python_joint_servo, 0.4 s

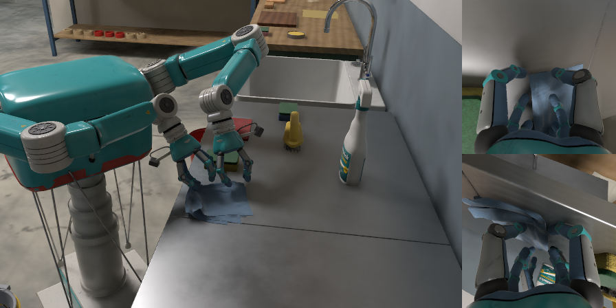R joints 104 7 -70 83 56 -84 -6, 477 160 26, 59 20 -78, -27 96 5, 54, tips 0 -34 123, 27 0 121, 0 33 122, -31 0 123. L joints 114 71 -101 117 -98 62 88, 522 237 26, 48 -2 -88, 85 26 46, 54, tips 0 34 123, 34 0 122, 0 -33 122, -34 0 123. Torso joints 297. Camera 1265 -362 653, -68 53 -50, 60 80 2
right.servo_j([1.813, 0.122, -1.221, 1.453, 0.979, -1.474, -0.104])
right.gripper.move(0.054)
right.move_thumb(0.000, -0.034, 0.123)
right.move_index(0.027, 0.000, 0.121)
right.move_middle(0.000, 0.033, 0.122)
right.move_ring(-0.031, 0.000, 0.123)
left.servo_j([1.997, 1.247, -1.761, 2.047, -1.717, 1.075, 1.536])
left.gripper.move(0.054)
left.move_thumb(0.000, 0.034, 0.123)
left.move_index(0.034, 0.000, 0.122)
left.move_middle(0.000, -0.033, 0.122)
left.move_ring(-0.034, 0.000, 0.123)
torso.move(0.297)

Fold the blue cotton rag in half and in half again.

right.servo_j([1.874, 0.141, -1.158, 1.489, 1.035, -1.544, -0.104])
right.gripper.move(0.021)
right.move_thumb(0.000, -0.025, 0.120)
right.move_index(0.020, 0.000, 0.119)
right.move_middle(0.000, 0.021, 0.119)
right.move_ring(-0.020, 0.000, 0.118)
left.servo_j([2.104, 1.301, -1.745, 2.080, -1.607, 1.139, 1.495])
left.gripper.move(0.052)
left.move_thumb(0.000, 0.033, 0.123)
left.move_index(0.032, 0.000, 0.123)
left.move_middle(0.000, -0.033, 0.123)
left.move_ring(-0.033, 0.000, 0.123)
